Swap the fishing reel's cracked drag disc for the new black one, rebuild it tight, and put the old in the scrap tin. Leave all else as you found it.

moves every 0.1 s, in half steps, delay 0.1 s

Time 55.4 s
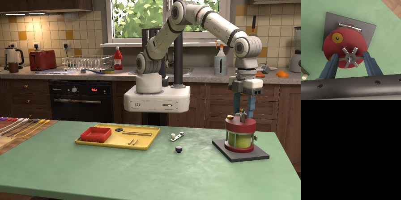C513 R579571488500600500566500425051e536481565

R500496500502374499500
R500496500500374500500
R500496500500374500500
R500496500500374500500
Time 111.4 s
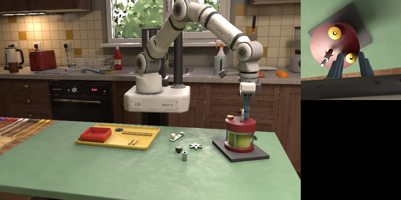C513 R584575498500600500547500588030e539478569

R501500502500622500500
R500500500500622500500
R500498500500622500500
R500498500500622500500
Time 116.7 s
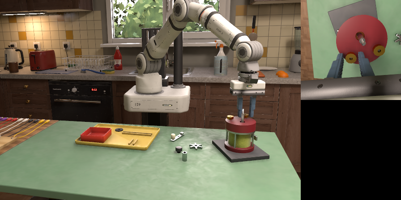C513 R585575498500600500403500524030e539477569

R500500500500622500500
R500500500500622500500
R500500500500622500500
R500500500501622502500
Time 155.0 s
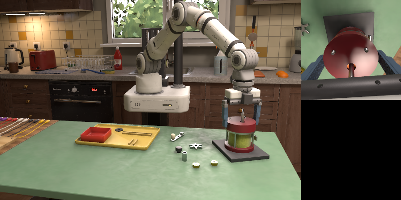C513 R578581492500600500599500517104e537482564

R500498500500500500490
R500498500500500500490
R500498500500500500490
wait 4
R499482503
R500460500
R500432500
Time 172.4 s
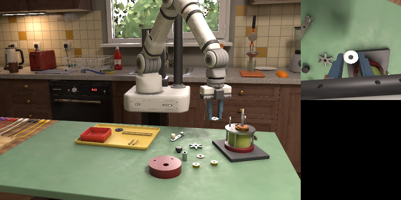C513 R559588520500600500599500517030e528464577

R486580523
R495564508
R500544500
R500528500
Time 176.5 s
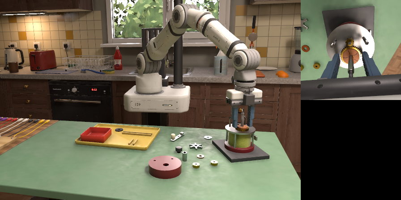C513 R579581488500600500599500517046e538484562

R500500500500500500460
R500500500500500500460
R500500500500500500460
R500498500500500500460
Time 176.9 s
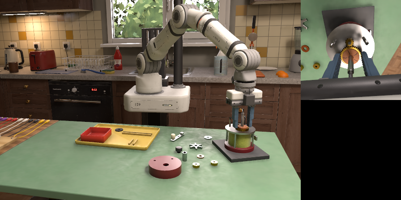C513 R579581488500600500599500517036e538485562

R500498500500500500490
R500498500500500500490
R500500500500500500490
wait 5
R500482500
R500462500
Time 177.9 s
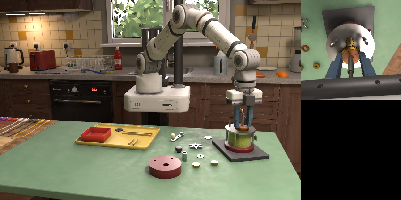C513 R579581488500600500599500517035e537484562

R500438500
R501424502
R500416500
R497418499
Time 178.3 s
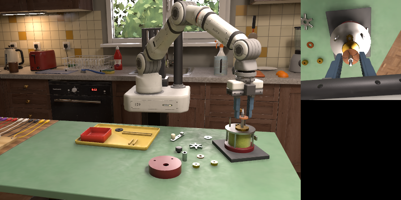C513 R579569488500600500599500517035e536479566

R486438500
R468462499
R438490499
R409506499
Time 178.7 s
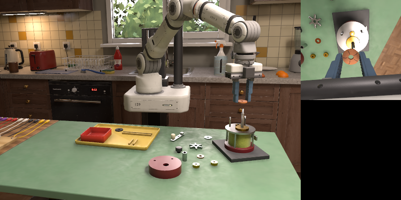C513 R576558488500600500599500517035e533476567

R390524499
R385534498
R385542498
R386546497
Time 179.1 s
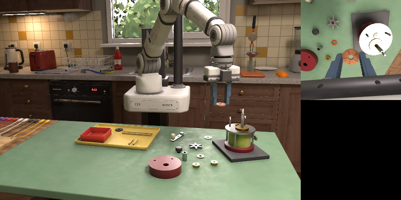C513 R556562488501600500599499517035e523470568

R389550497
R390556499
R393562500
R395564499
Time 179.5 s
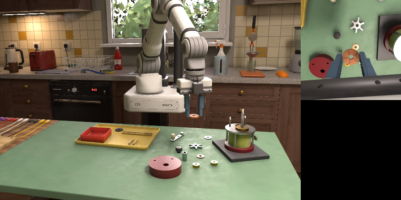C513 R530574488500600500599500517035e511469565

R402570499
R409576499
R426584500
R447586498
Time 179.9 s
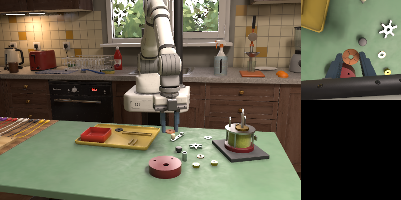C513 R511589487500600500599500517035e503474559

R471578499
R491564501
R498544501
R501528502
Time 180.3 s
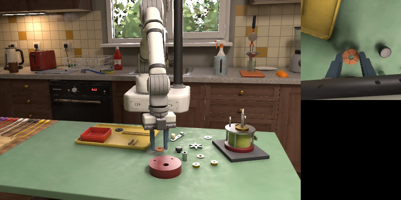C513 R505604487500600500599500517035e502481554

R500512500
hold
hold
R500504500500500500511
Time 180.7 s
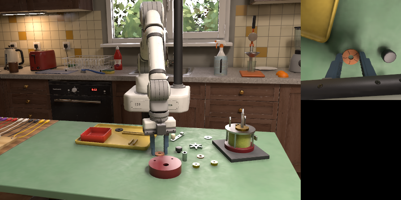C513 R505606487500600500599500517035e502482553

hold
hold
hold
hold
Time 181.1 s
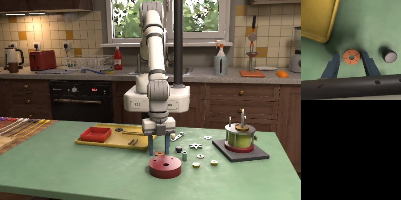C513 R505606487500600500599500517045e502482553

hold
R503496501
R502484503
R494454513
R481428529
R462422555
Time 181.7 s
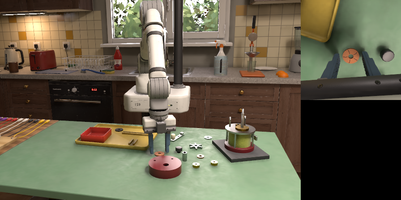C513 R505600489500600500599500517046e501476558

R446436582
R433456600
R427470608
R425484612
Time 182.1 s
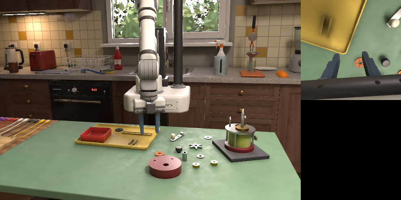C513 R493589505500600499599500517046e494462572

R426492614
R426500614
R426506614
R425510612
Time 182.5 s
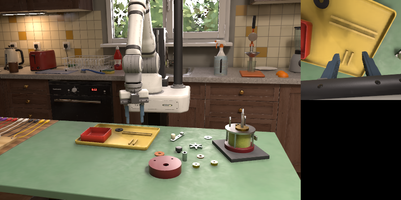C513 R478588529500600499599500517046e487454585

R427512608
R438512592
R453512571
R474508541
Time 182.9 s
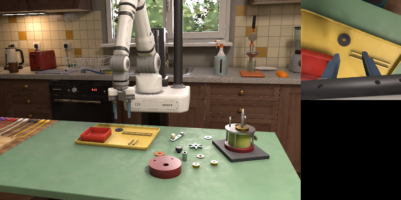C513 R465590549500600499599500517046e480450593

hold
R498500501
hold
hold
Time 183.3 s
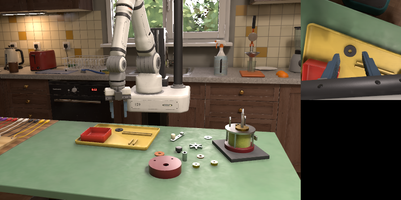C513 R462591552500600499599500517046e479450593

hold
R500514493
R499532487
R498548485502500499500
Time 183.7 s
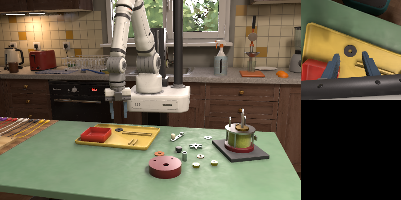C513 R462594551500600500599500517046e478452590

R499552487
R500542493
R501528497
R500520500
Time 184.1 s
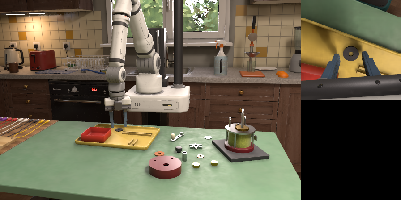C513 R462602549500600501599500517046e475458581

R500518500
R500514500
R500506500
hold
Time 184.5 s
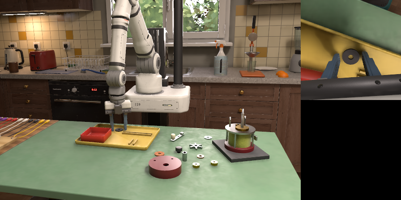C513 R462605549500600500599500517046e474459579

hold
R500502500500500500460
R500502500500500500460
R500502500500500500460
R501502502500500500466
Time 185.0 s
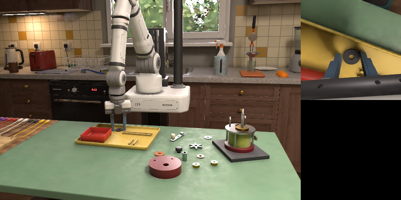C513 R462605549500600500599500517033e474459579

hold
hold
hold
hold
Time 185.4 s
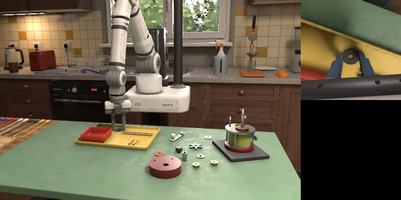C513 R462605549500600500599500517032e474459579

R500472500
R502440499
R513412494
R529406486
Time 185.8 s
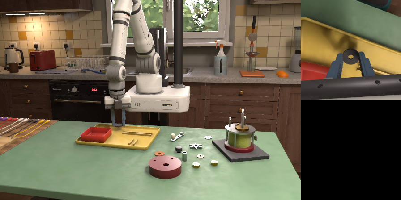C513 R463595549500600500599500516032e478453588

R553408471
R574416460
R591428453
R598440449
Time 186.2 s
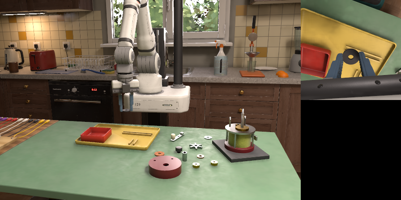C513 R477577542499600500599501517032e489447599

R603452446
R606460444
R608466443
R610470442
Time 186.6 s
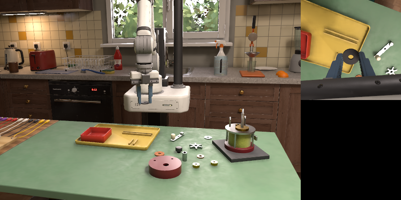C513 R498568531499600500599501517032e497447599

R610474442
R613476442
R613480442
R613484442
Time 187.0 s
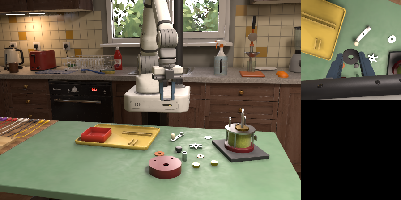C513 R520563519500600500599500517032e505450592

R612486441
R612488441
R612490441
R613494442
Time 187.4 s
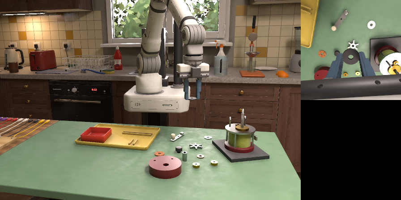C513 R540561508500600500599500517032e513455585

R613496442
R613498442
R610502442
R605508445
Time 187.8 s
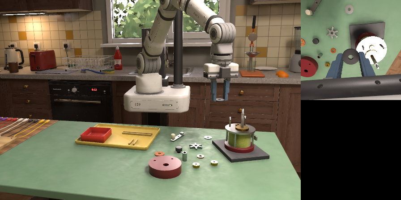C513 R566560495500600500599500517032e528468572

R583514456
R557518471
R529512486
hold
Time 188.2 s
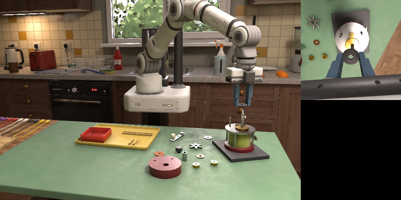C513 R579563488500600500599500517032e535478566

hold
hold
hold
hold
R497518499
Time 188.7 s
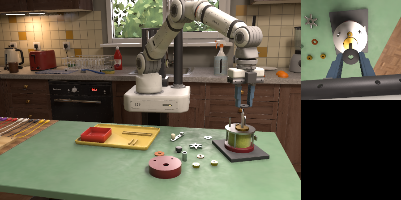C513 R579563488500600500599500517032e535478566

R497536499
R500538500
R500524500
hold
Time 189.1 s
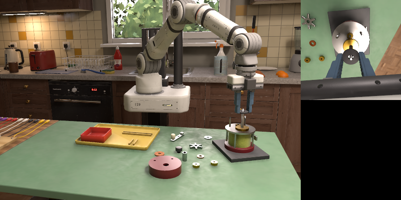C513 R579569488500600500599500517032e536480565

hold
R500500500
hold
R501504502
R501520502
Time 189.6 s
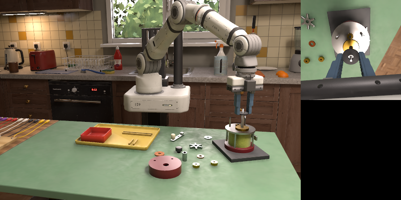C513 R579570488500600500599500517032e536480565

R500538500
R500550500
R500550500
R498540501
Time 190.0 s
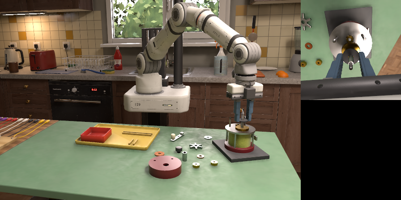C513 R579578488500600500599500517032e537484563

R498524501
R500510500
hold
R500500500
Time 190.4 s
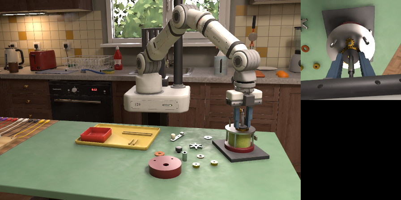C513 R579582488500600500599500517032e538485562

hold
R500500500500500500514
hold
hold
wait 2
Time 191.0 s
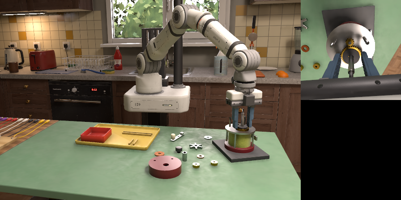C513 R579582488500600500599500517046e538485562

hold
R500486500
R500468500
R500448500
R500436500
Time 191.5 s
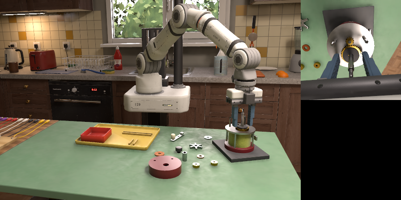C513 R579578488500600500599500517046e537483563

R500430500
R499430503
R495438510
R487456520
